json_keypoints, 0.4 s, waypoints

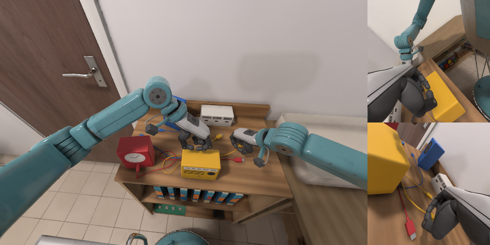R 472 -178 41, 2 -3 -100, 82 57 0, 0, tips 18 38 106, 19 52 109, 7 45 61. L 391 -5 138, -15 0 -99, -1 100 0, 0, tips 18 -36 104, 19 -57 106, 6 -43 73. Base. Head 6 49. Camera 152 7 543, 66 7 -75, 10 -100 0
{"right": {"points": [469.5, -175.0, 161.4, 463.7, -183.8, 41.4, 480.2, -172.4, 41.4], "thumb": [17.6, 38.5, 106.1], "index": [18.9, 52.3, 108.6], "middle": [6.7, 45.3, 61.3]}, "left": {"points": [408.8, -5.0, 256.9, 390.8, 5.2, 138.3, 391.0, -14.8, 138.2], "thumb": [18.1, -36.2, 104.0], "index": [18.8, -57.2, 105.9], "middle": [6.2, -43.2, 72.9]}, "base": [0.0, 0.0, 0.000], "head": [0.099, 0.851]}

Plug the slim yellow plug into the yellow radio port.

{"right": {"points": [385.2, -176.3, 155.5, 381.4, -185.8, 35.5, 394.0, -170.3, 35.5], "thumb": [20.6, 58.0, 93.1], "index": [23.9, 33.3, 93.6], "middle": [6.7, 45.3, 61.7]}, "left": {"points": [408.4, -28.6, 234.7, 390.8, -16.5, 115.9, 391.1, -41.2, 115.9], "thumb": [18.2, -32.6, 106.4], "index": [18.2, -61.2, 108.1], "middle": [6.3, -43.3, 74.2]}, "base": [0.1, 0.0, 0.000], "head": [0.097, 0.850]}
